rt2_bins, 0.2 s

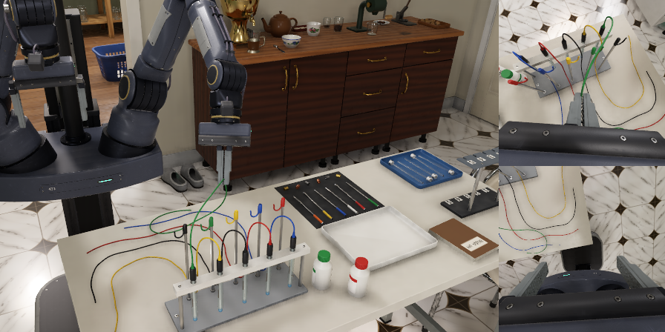R 376 -30 1162, 0 0 -100, 0 -100 0, 110. L 524 294 1034, 47 -19 -87, -37 -93 0, 2. Camera 1388 21 1573, -81 31 -49, 35 94 2

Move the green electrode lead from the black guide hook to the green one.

0 128 128 128 128 128 128 0 133 140 118 128 128 128 255
